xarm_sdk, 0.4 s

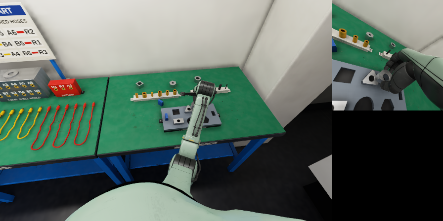R 591 -447 88, 1 -1 -100, 80 -60 1, 37, tips 20 28 148, 31 84 150, 8 84 150, -14 51 68. Base. Camera 100 -32 772, 58 -26 -77, -41 -91 0
arm.set_servo_cartesian([590.5, -446.8, 88.3, 179.4, 0.3, 53.2])
arm.set_gripper_position(271)
arm.move_thumb(19.6, 28.1, 148.4)
arm.move_index(30.9, 84.0, 149.7)
arm.move_middle(8.1, 84.0, 150.0)
arm.move_ring(-13.6, 50.8, 67.9)
base.move(0.0, 0.0, 0.0)

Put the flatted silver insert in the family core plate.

arm.set_servo_cartesian([542.4, -401.3, 86.8, 180.0, 0.0, 68.2])
arm.set_gripper_position(163)
arm.move_thumb(21.8, 49.9, 143.3)
arm.move_index(29.8, 74.2, 147.8)
arm.move_middle(7.3, 73.2, 146.0)
arm.move_ring(-13.6, 51.1, 67.1)
